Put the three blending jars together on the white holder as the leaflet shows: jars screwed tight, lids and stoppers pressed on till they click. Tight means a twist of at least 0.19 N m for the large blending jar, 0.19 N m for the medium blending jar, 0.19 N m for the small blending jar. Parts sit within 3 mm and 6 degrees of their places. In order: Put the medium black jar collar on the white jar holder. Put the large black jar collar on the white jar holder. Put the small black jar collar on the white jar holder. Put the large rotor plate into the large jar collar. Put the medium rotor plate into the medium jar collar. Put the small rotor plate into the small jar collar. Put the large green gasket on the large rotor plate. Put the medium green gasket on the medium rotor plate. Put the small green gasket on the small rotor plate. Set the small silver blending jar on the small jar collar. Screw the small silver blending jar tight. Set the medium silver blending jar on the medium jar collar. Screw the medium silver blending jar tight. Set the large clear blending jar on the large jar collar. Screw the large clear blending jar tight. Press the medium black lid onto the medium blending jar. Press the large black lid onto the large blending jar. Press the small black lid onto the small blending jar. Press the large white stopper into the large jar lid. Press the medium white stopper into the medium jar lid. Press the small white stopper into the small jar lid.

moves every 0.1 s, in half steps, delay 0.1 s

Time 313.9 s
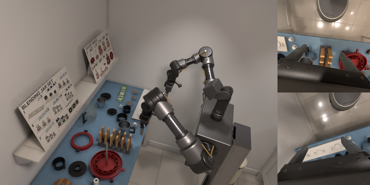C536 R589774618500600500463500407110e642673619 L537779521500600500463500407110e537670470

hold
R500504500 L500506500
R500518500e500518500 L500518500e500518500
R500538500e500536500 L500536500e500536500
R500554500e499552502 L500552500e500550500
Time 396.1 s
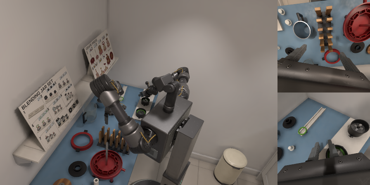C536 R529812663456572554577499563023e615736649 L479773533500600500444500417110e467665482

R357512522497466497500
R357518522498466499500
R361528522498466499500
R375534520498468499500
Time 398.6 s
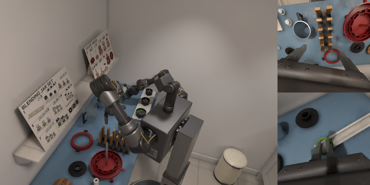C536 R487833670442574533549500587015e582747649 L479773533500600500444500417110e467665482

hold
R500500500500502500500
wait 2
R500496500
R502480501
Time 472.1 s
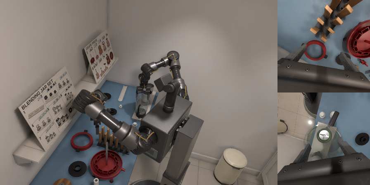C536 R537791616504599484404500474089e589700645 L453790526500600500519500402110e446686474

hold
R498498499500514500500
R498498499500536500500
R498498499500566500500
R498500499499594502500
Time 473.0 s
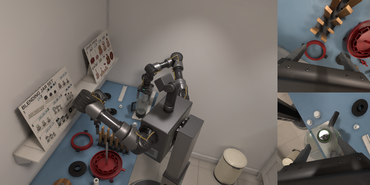C536 R537791616490599488423500564089e598704647 L454790526500600500519500402110e446686474

R496500501499620502500
R496500501499618502500
R496500501499620502500e481484494
R497500503501620503500
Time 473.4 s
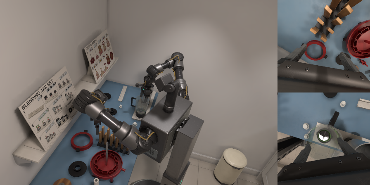C536 R537791616485599499492500600089e597703646 L453790526500600500519500402110e446686474

R497500501501620503500
R497500501501620503500
R497500503501620503500e440468483
R497500503501620503500
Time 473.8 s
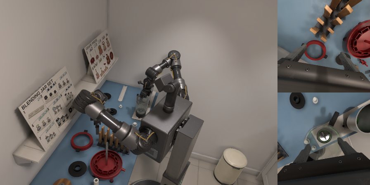C536 R537791616488599511565499576089e587697644 L453790526500600500519500402110e446686474

R497500501501618503500
R497500501501620503500e442476478
R497500501501620503500
R497500501501620503500
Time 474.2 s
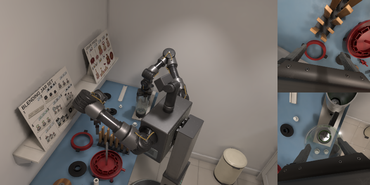C536 R537792616500599516600499507089e576692639 L453790526500600500519500402110e446686474

R497500501501620503500
R497500501503618503500e480494492
R499500502503620503500
R499500502503620503500
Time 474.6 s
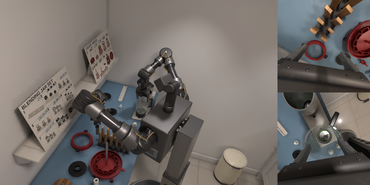C536 R537792616512599512576498435089e571692638 L453790526500600500519500402110e446686474

R497500501503620503500e508508507
R497500501503620503500
R497498501503620503500
R497498501503620503500e533514515
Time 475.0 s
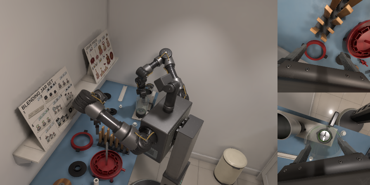C536 R537792616518598500507499400089e573694640 L453790526500600500519500402110e446686474

R497498501504612501500
R497498501504596501500
R500498500504570501500
R500498500501536503500
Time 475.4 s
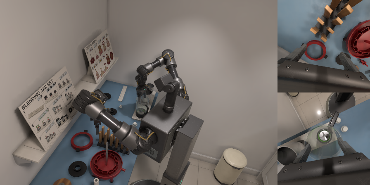C536 R537792616515598490446500416089e579697642 L453790526500600500519500402110e446686474

hold
hold
hold
hold
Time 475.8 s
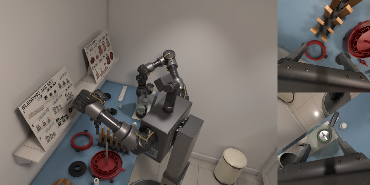C536 R537792616514598489441499419089e580698643 L453790526500600500519500402110e446686474

R497498501502500501490
hold
hold
R500498500
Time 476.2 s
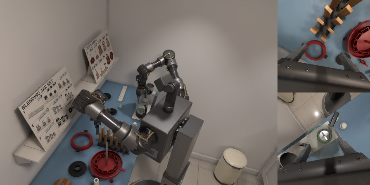C536 R537792616514598490441500419079e580698643 L453790526500600500519500402110e446686474

R503498499502498501500
R503498499500478500500
R502500501500454500500e481486492
R500500500500422500500
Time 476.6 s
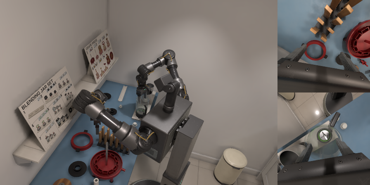C536 R537792616515599492452500412079e579697642 L453790526500600500519500402110e446686474

R500500500500400500500
R498500499500388500500e467482484
R499500502500384500500
R499498502500382500500
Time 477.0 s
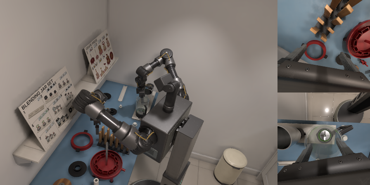C536 R537792616516599503520500402079e573693639 L453790526500600500519500402110e446686474

R501498503500384500500e488486490
R500500500500382500500
R500500500500382500500
R500500500500382500500e514498502
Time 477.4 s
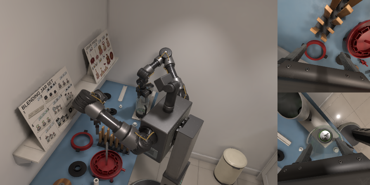C536 R537792616510599514583500444079e572692638 L453790526500600500519500402110e446686474

R499500502500384500500
R499500502500382500500
R498500499500384500500
R498500499500384500500e550516520
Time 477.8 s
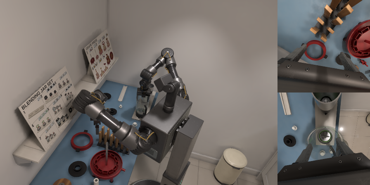C536 R537792616498599517598500517079e577693640 L453790526500600500519500402110e446686474

R498500499500384500500
R500498500499384502500
R501500498499382502500e566530516
R501500498500384500500 L500500500
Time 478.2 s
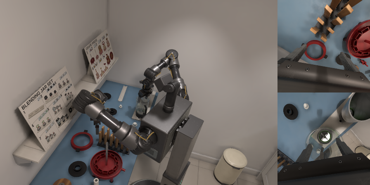C536 R537792616486599510559500581079e589698644 L453790526500600500519500402110e446686474

R501500498500384500500
R499500497500396500500
R498500499499412502500e532516504
R498500499500444500500
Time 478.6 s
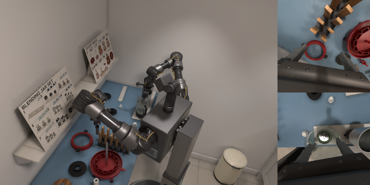C536 R536792616483599499494500600079e597703646 L453790526500600500519500402110e446686474

R500498500500474500531
hold
R500500500500496500500
hold
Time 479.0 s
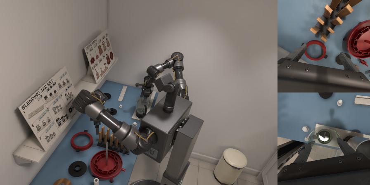C536 R536792616484599497482500598089e598703646 L453790526500600500519500402110e446686474

R500500500500500500500
R500500500500524500500
R500500500500550500500
R499500502500582500500
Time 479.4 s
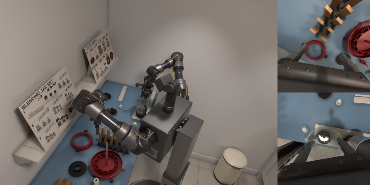C536 R537792616483599499496500600089e597702646 L453790526500600500519500402110e446686474

R499500502500604500500
R499500502500620500500e443468487
R500500500500624500500
R500500500500624500500
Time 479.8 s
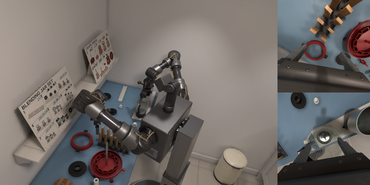C536 R537792616488599511563499577089e587697644 L453790526500600500519500402110e446686474

R500500500499624502500e439472479
R501500498499624502500
R501500498499626502500
R498500499499624502500e459484483
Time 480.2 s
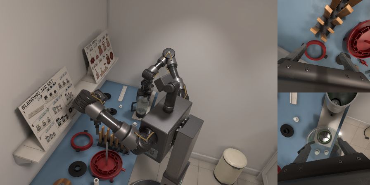C536 R537792616500599517600499506089e576693639 L453790526500600500519500402110e446686474

R498500499499622502500
R498500499501624503500
R498500499501624503500
R496502499501624503500e503508505
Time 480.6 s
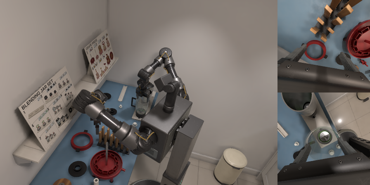C536 R538792616513598512573498432089e571692638 L453790526500600500519500402110e446686474

R496502499501622504500
R496502499503610505500
R496502501503598505500e522512511
R495502503503580503500
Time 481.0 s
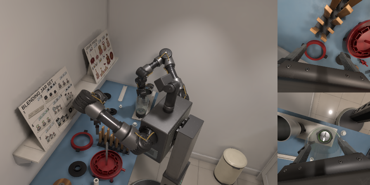C536 R538792616518598501508499400089e573694639 L453790526500600500519500402110e446686474

R495502503503566503500
R495502503503552503500
R497502503503542503500
R497502503503534503500
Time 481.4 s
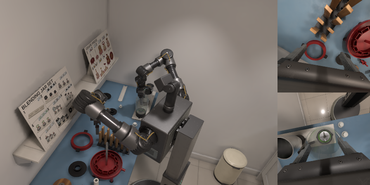C536 R538792615518598494471499404089e576696641 L453790526500600500519501402110e446686474

R497502503503526503500
R496502505503520503500
R496502505503514503500
R496502505503510503500
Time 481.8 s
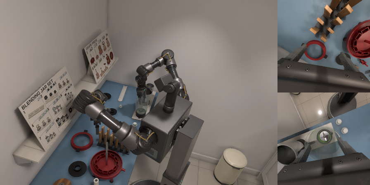C536 R538792615517598492459499409089e577697642 L453790526500600500519501402110e446686474

hold
hold
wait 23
R497502503503502503490
hold
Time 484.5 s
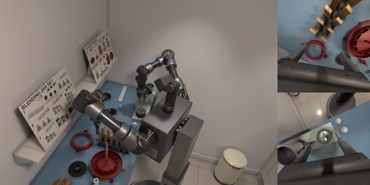C536 R538792615516598492457499410089e578697642 L453790526500600500519501402110e446686474

hold
hold
R500492500
R500472500e509478492
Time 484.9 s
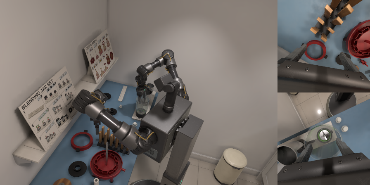C536 R537793616515599493456500410079e578697642 L453790526500600500519500402110e446686474

R497452501e512464487
R491442508503500505500
R473450519505500512500
R448472540512502523500
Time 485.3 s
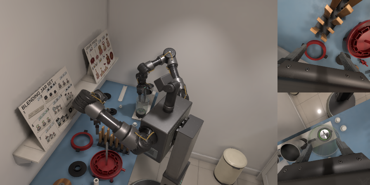C536 R536784617513599494456500410079e581691640 L453790526500600500519500402110e446686474

R425498558516504530483
R406520573520504538500
R398532579522504543500e499552523
R395540581524504543500
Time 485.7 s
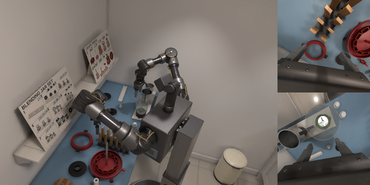C536 R521784627493600503455500411062e581695642 L453790526500600500519500402110e446686474

R395542581524504543500
R396546579523504541500e488576524
R395550581523504541500
R395554581522504538500
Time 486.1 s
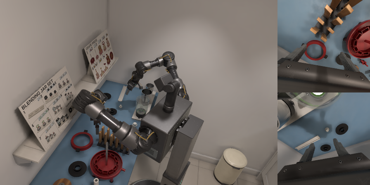C536 R501792642467593517452500412062e579709646 L453790526500600500519501402110e446686474

R396558579522502538500
R395562576520502536500e463576505
R397570575520502531500e454576498
R400574572515502526500e440576492
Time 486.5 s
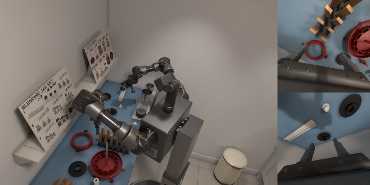C536 R481803656448580529451499413062e572723647 L453790526500600500519500402110e446686474

R406578565512502521500e435580486
R418572554508502515500e435572480
R435564541
R451554529503500505500
